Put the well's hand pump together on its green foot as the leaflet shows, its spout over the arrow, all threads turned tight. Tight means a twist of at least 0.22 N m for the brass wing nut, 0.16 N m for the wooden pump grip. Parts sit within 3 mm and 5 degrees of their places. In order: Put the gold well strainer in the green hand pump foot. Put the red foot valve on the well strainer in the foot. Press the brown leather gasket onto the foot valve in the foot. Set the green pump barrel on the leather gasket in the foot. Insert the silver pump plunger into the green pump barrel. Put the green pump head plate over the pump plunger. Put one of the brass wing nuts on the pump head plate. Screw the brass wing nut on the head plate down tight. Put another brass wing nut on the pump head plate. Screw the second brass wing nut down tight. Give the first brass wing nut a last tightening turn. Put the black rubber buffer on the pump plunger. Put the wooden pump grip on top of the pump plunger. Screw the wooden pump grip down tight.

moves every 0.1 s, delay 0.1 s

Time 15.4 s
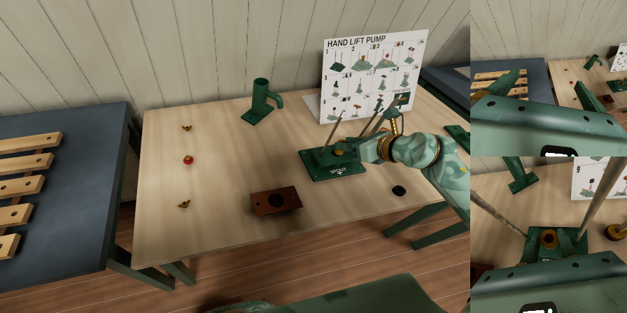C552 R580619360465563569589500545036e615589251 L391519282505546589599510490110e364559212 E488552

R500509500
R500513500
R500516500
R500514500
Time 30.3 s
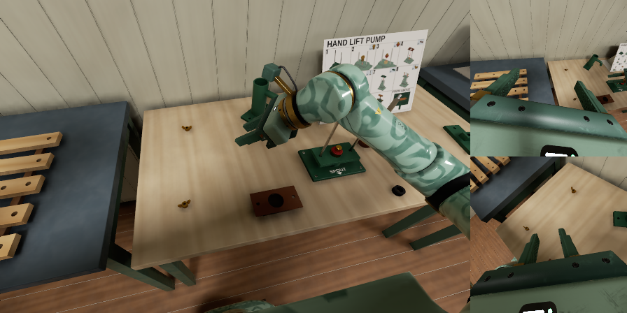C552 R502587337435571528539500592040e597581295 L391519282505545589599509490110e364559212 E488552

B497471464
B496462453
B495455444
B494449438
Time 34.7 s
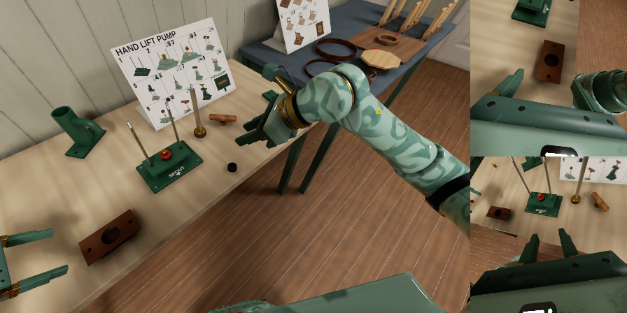C552 R502587337435571528539500592040e596581295 L400624281554568550567500426094e396594187 E488552

hold
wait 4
L500499500
hold
hold
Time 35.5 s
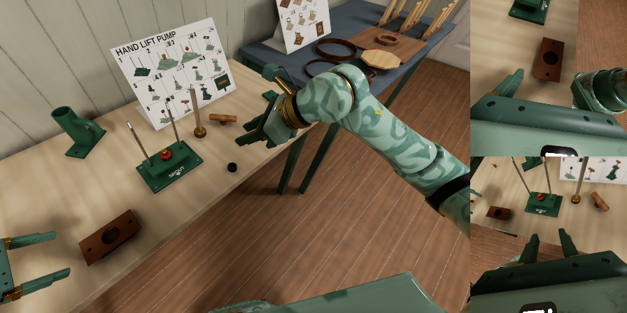C552 R502587337435571528539500592040e596581295 L401624281554568549567500426094e397594187 E488552

hold
L506510504
L512520509500501500500
L513524510
L512522509
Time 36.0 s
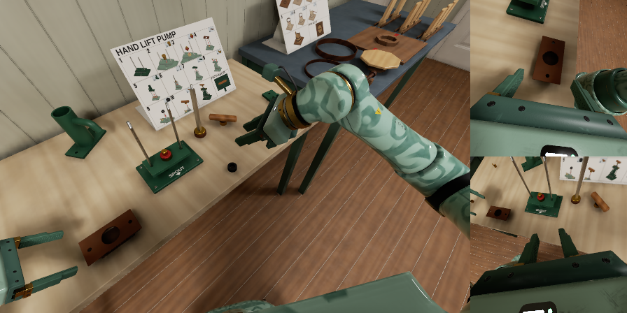C552 R502587337435571528539500592040e596581295 L403628283555568549566500425094e398596188 E488552

L510519507
L508516506e508508507
L504510503499500500500e506506505
Le502502502
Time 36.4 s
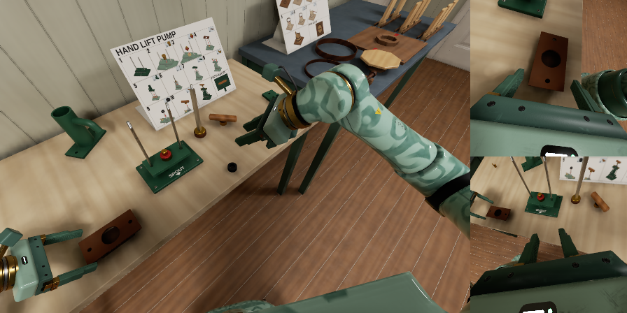C552 R502587337435571528539500592040e596581295 L407637286555568549566500425094e401599191 E488552

hold
hold
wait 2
L500500500500500500460
L501500500500500500460
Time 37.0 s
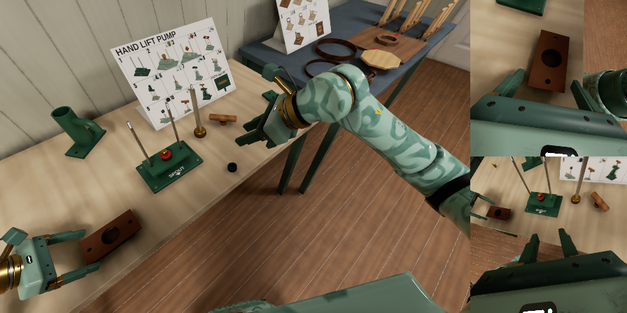C552 R502587337435571528539500592040e596581295 L408638287555568548566499425094e401600192 E488552

L501499500500500500460
L500499500500500500490
L500500500501500500490
L500500500501500500490
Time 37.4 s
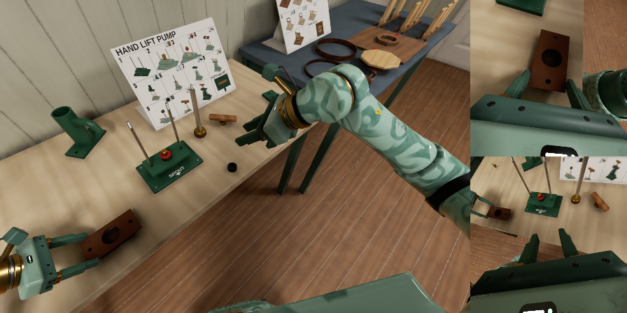C552 R502587337435571528539500592040e596581295 L408638287555568548566499425071e401600192 E488552

L500499499500500500500
hold
L500500500
hold
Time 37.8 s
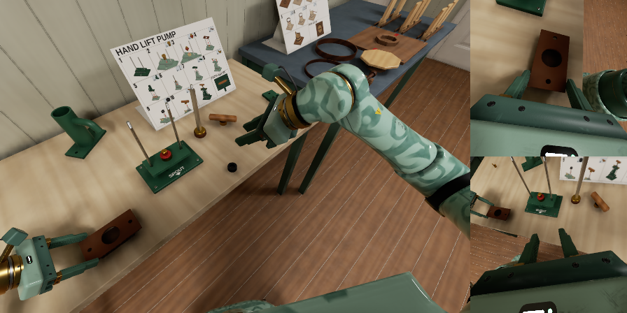C552 R502587337435571528539500592040e596581295 L408638287555568548566500425071e402600192 E488552

hold
hold
L501484501
L503468504
L510459511
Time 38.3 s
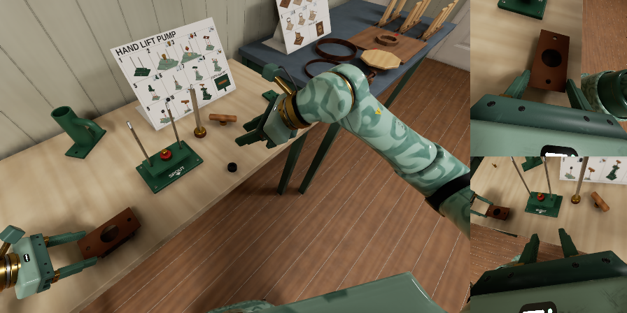C552 R502587337435571528539500592040e596581295 L408631288555568548566500425071e399598192 E488552

L517457520e490501519
L523457527e490504529
L525459530e490504535
L526461530e490502539
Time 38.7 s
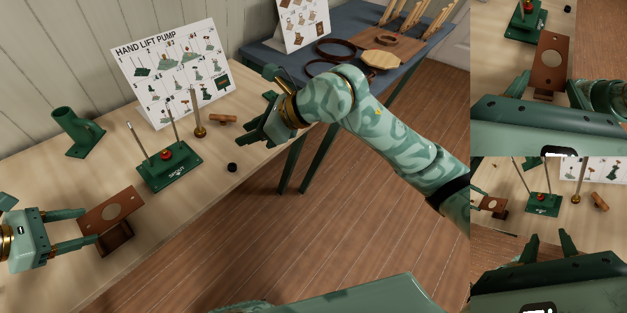C552 R502588337435571528539500592040e596581295 L416616296554569548566500425071e396599199 E488552

L526461530e490500543
L526461530e491498547
L525461530e493496550
L525460531
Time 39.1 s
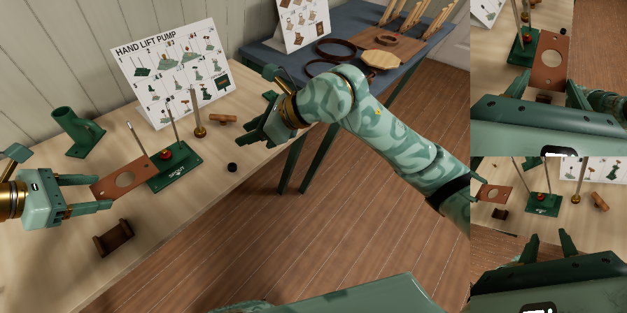C552 R502588337435571528539500592040e596581295 L426600309554569548566500425071e391599217 E488552

L525460532501500499500
L522462534
L518465538
L510470543e500475548
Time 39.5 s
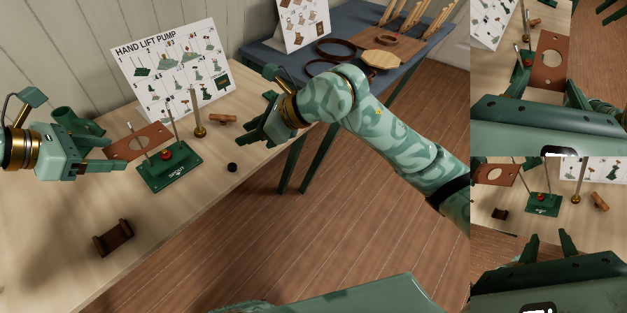C552 R502587337435571528539500592040e596581295 L436584323554569548566500425071e390593240 E488552

L502476547e502475543
L493485546e506480534
L489495541e508486526
L490508527
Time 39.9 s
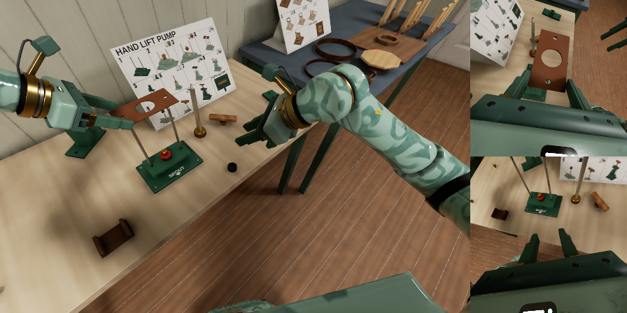C552 R502587337435571528539500592040e596581295 L435575344555569548566499425071e391582261 E488552

L495517512501499500500
L498514503
hold
hold
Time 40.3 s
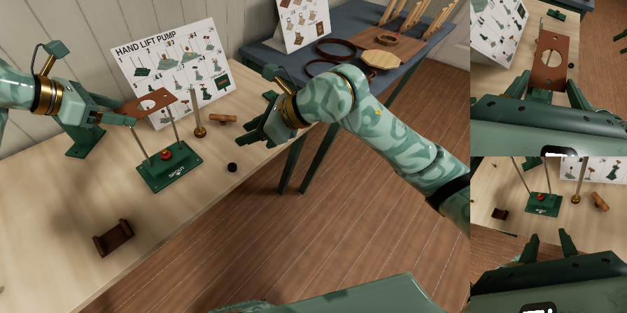C552 R502587337435571528539500592040e596581295 L434580347554568549567500426071e393583261 E488552

hold
L500503499
L499506499500501501500
L498507499
L499508499499501500500
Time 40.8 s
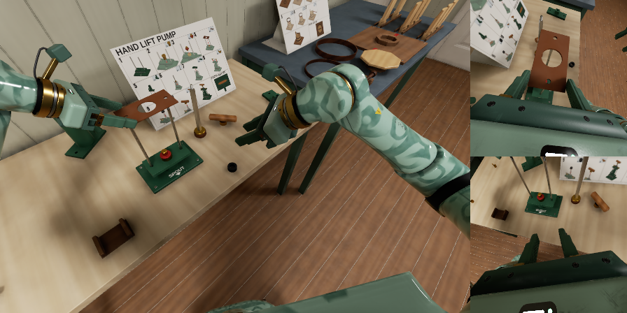C552 R502587337435571528539500592040e596581295 L434582347554569548566501425071e393584261 E488552

L499509499
L500509499
L500510499
L500510500
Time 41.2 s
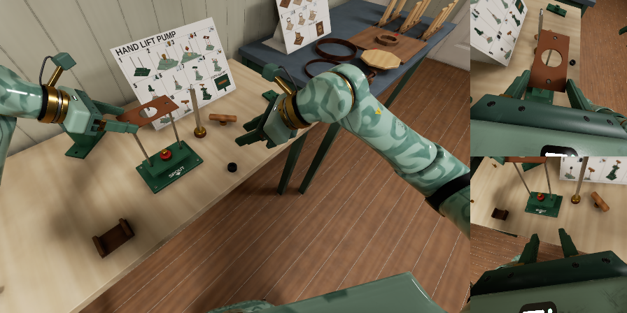C552 R502587337435571528539500592040e596581295 L434586347555569547566500425071e393585259 E488552

L500510500
L500509499
L500506499
hold
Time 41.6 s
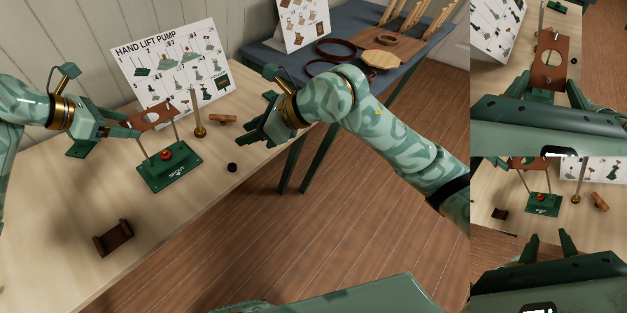C552 R502587337435571528539500592040e596581295 L433590347555569547566500425071e393587258 E488552

hold
hold
L500513500e506508496
L500528499
L501535499
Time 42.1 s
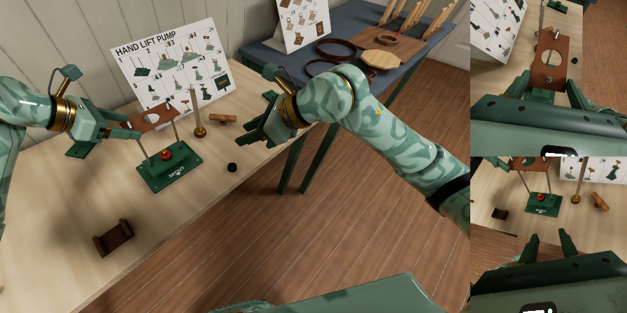C552 R502587337435571528539500592040e596581295 L433593347555569547566500425071e394588257 E488552

L500535499500500501500
L500535499
L500534499e511513491
L500534500
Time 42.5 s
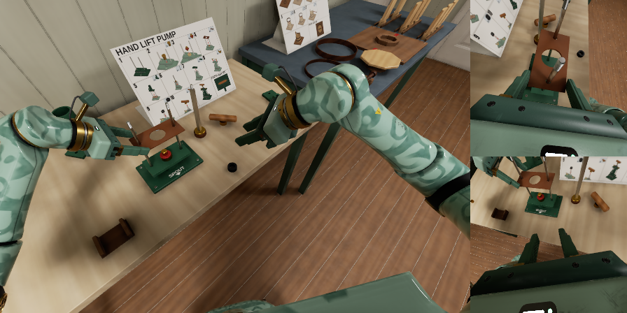C552 R502587337435571528539500592040e596581295 L434609347555569547565500424071e399595252 E488552

L500534500
L500533499
L500531499
L500524499
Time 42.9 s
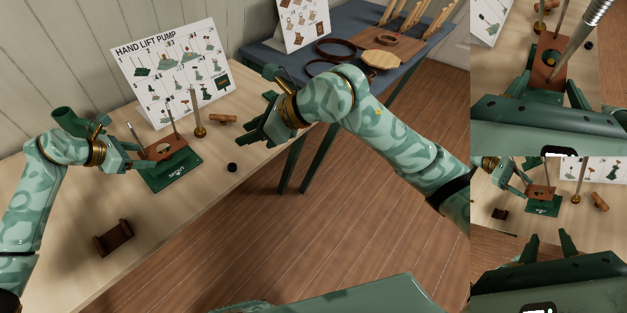C552 R502587337435571528539500592040e596581295 L433622347555569547566500424071e402598250 E488552

L500516499
L500508499
hold
hold
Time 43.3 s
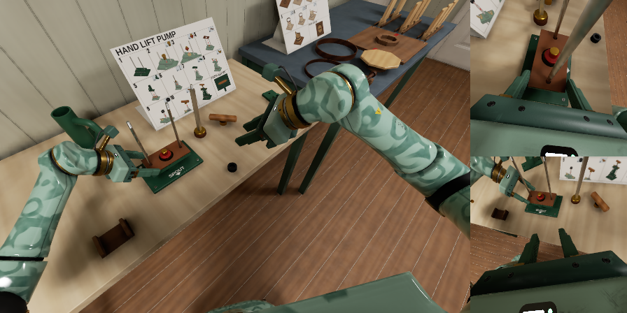C552 R502587337435571528539500592040e596581295 L433630347554569547566500425071e404600249 E488552

L500500499500500500517
hold
hold
hold
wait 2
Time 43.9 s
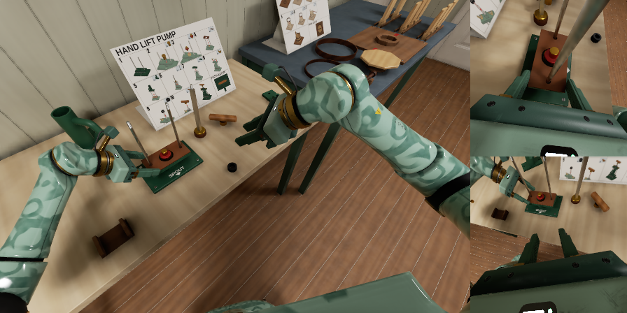C552 R502587337435571528539500592040e596581295 L433630347554569548566500425089e404600248 E488552

hold
hold
L500499500
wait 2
L494487494
L487475488e488497491
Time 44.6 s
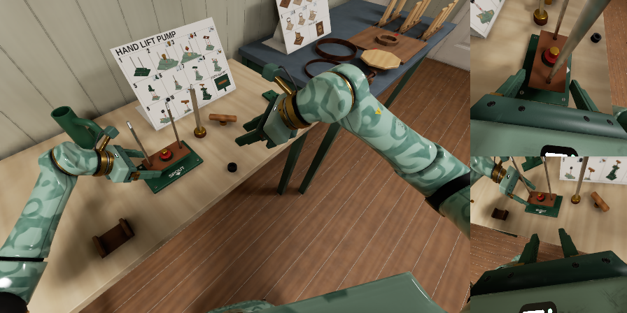C552 R502587337435571528539500592040e596581295 L433630347554569547566500425088e404600248 E488552

L480467483502498499500
L477467480504496498496
L478477479506493496500
L481490481508489495500
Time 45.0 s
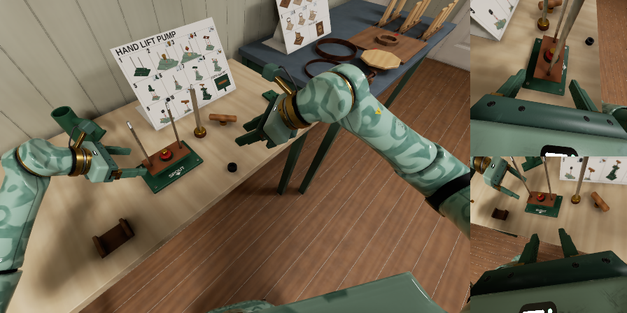C552 R502587337435571528539500592040e596581295 L426618340553567551568502427084e397599242 E488552

L483498483510488494500
L483501484511487493500
L483503484511487493500e526518465
L484503484510487494500
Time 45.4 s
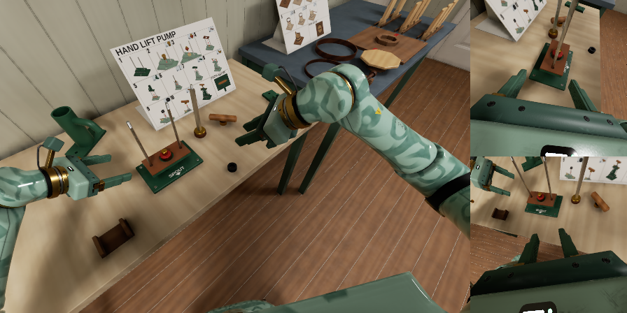C552 R502587337435571527539500592040e596581295 L418616333549555568579505439084e400604226 E488552

L486503486509489495500
L488502489508491496500
L493501493505494497500
hold
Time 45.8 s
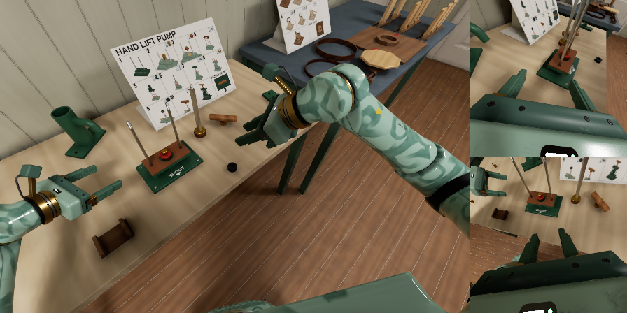C552 R502587337435571528539500592040e596581295 L412617327540541582588505454084e411609215 E488552

L500500500500500500500
hold
hold
B503502500
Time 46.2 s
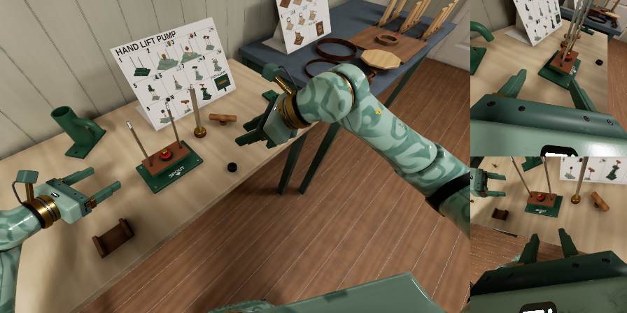C552 R502587337435571528539500592040e596581295 L412617327539540583589505455084e412610213 E488552

B507505500
B512508499
B517511499
B521514499
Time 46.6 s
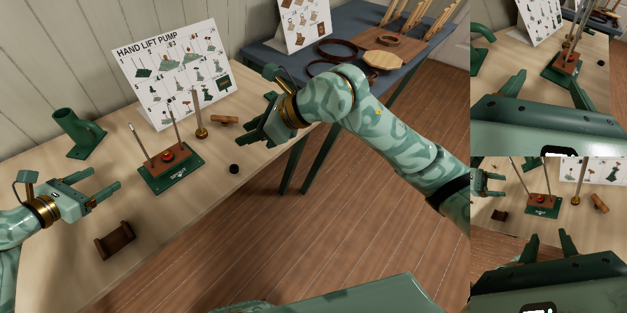C552 R502587337435571528539500592040e596581295 L411617327539540583589505455084e412610214 E488552

B525517499
L499500500 B527518499
B528519499
B529519499
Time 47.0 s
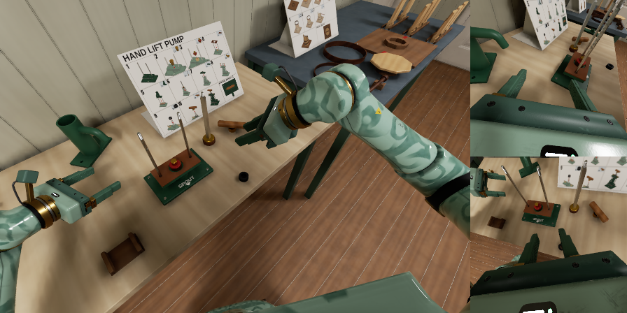C552 R502587337435571528539500592040e595581296 L412617327539540583589505455084e411610215 E488552

B528519499
B526517499
B523515499
B520513499
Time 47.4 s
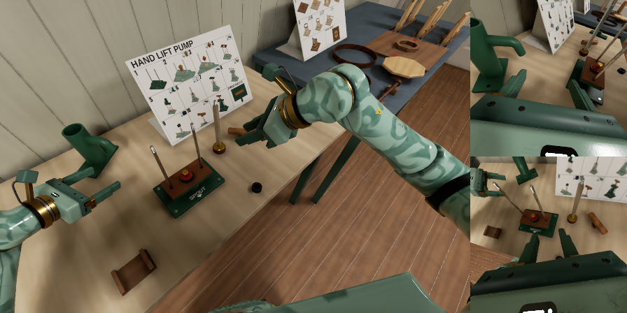C552 R502587337435571528539500592040e596581295 L412617327539540583589505455084e411610214 E488552

B515511499
B510507500
B505503500
hold
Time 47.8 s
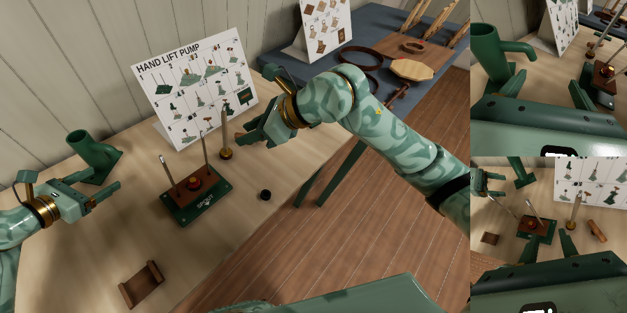C552 R502587337435571527539500592040e597581294 L412617327539540583589505455084e412610213 E488552

hold
hold
hold
hold
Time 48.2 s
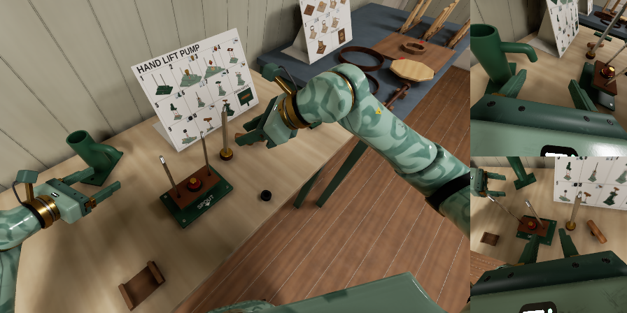C552 R502587337435571528539500592040e596581295 L411617327539540583589505455084e412610214 E488552

hold
L490500505502497499500
L479501511505494497500
L470501515507492496500
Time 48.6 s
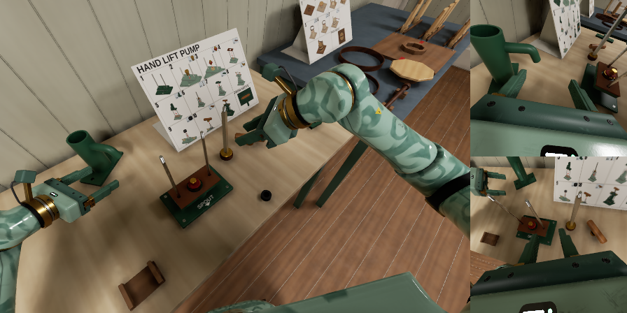C552 R502587337435571528539500592040e596581295 L407617329537536586591504459084e413610215 E488552

L464501518508490495500
L461501519509489495500
L461502519509489495500e507501523
L466502516507490496500e506501522
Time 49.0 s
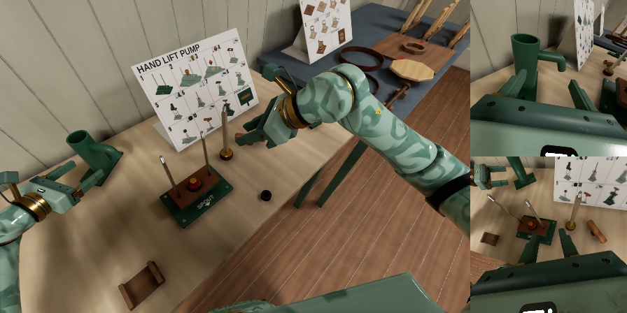C552 R502587337435571528539500592040e596581295 L393618336527524593596502471084e414610221 E488552

L474501513505492497500
L486500507503495498500
L495499502
hold
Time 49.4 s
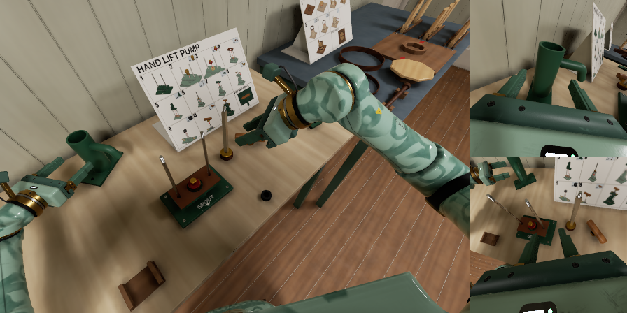C552 R502587337435571528539500592040e596581295 L384618341520517597598499480084e415610228 E488552

hold
L501502512500500501500
L502504524
L504505529
